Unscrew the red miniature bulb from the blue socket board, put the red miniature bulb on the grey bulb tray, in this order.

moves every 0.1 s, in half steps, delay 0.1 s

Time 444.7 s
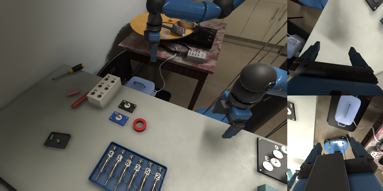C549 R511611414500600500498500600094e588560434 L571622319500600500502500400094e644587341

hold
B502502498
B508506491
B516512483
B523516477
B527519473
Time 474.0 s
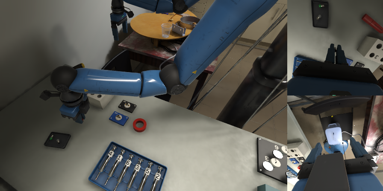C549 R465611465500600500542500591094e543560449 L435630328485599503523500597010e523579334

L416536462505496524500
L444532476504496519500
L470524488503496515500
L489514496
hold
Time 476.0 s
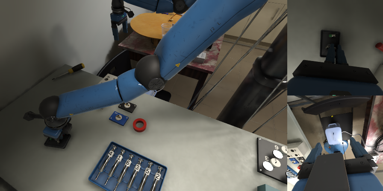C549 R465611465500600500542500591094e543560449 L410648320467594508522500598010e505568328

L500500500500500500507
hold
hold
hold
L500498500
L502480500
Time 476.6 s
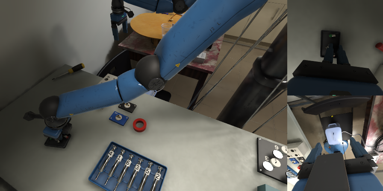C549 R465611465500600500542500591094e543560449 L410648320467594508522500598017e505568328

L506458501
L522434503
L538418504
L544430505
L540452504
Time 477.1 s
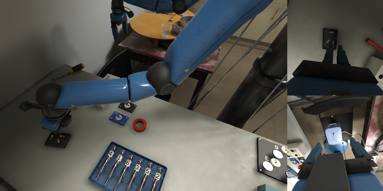C549 R465611465500600500542500591094e543560449 L416632321466594507522500598017e513574330

L524476503
L508494502
hold
hold
hold
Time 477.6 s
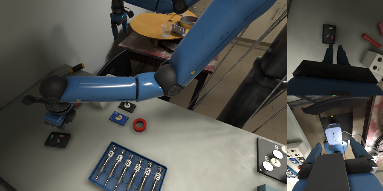C549 R465611465500600500542500591094e543560449 L420628321467594508522500598017e519577331

hold
hold
hold
hold
hold
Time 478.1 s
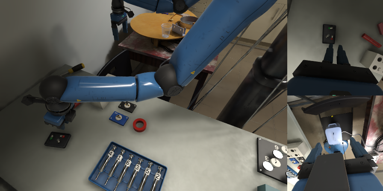C549 R465611465500600500542500591094e543560449 L420628321467594508522500598017e519577331

hold
hold
hold
hold
hold
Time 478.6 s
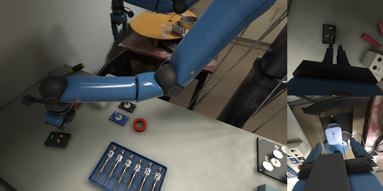C549 R465611465500600500542500591094e543560449 L420628321467594508522500598017e519577331

hold
hold
hold
hold
hold
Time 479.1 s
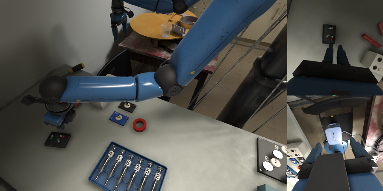C549 R465611465500600500542500591094e543560449 L420628321467594508522500598017e519577331

done
